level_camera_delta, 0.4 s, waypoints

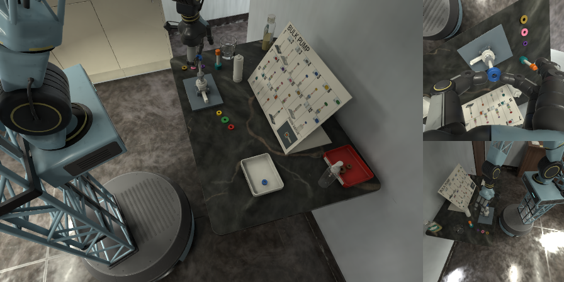R -78 612 797, 4 99 15, 24 -16 96, 22, tips 0 -23 158, 30 95 176, 0 22 159, -30 95 176. Camera 1551, -3 83 55, 100 4 0

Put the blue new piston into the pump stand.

R500508500499500500485t500504498i500500500m500496498r500501500
